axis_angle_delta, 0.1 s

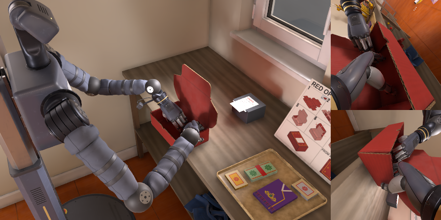R 587 -143 803, 70 5 -72, -8 100 0, 33, tips 15 36 125, 21 88 125, 4 81 125, -12 73 122, -27 58 109. L 544 6 774, 30 2 -95, -13 99 -2, 96, tips 15 13 122, 21 -105 124, 4 -106 125, -12 -107 122, -28 -104 102. Base. Camera 24 -1022 1808, 32 71 -63, 89 -45 -5

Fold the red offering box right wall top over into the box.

right position: 0.3 0.0 -0.1; rotation: 0.42 0.91 -0.04 0.2; gripper: 1.8; thumb: 0.1 1.5 -0.6; index: -0.1 -1.2 0.0; middle: 0.0 -0.5 -0.1; ring: 0.0 0.5 0.0; little: 0.0 2.2 0.0
left position: -0.5 0.4 -2.5; rotation: 0.74 0.50 -0.46 3.0; gripper: 8.9; thumb: 0.3 -1.0 0.2; index: 0.8 1.5 0.3; middle: 0.0 -0.1 0.1; ring: 0.0 0.0 0.0; little: 0.0 0.0 0.0
base: 0.0 0.0 0.0
